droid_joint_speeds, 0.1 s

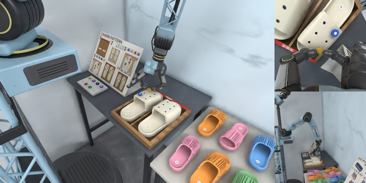R joints 42 59 34 119 124 -34 85, 534 -90 868, -19 9 -98, -61 77 19, 14, tips 0 -21 158, 30 111 169, 0 16 160, -30 100 173. Torso joints 670. Camera -1 -584 1399, 53 59 -61, 75 -67 1

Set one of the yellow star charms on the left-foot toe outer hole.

[0.00, -0.01, 0.01, 0.00, 0.01, -0.01, -0.01, 0.89, 0.000, -0.011, 0.001, 0.000, 0.000, 0.000, 0.000, 0.011, 0.002, 0.000, 0.000, 0.000, 0.000]
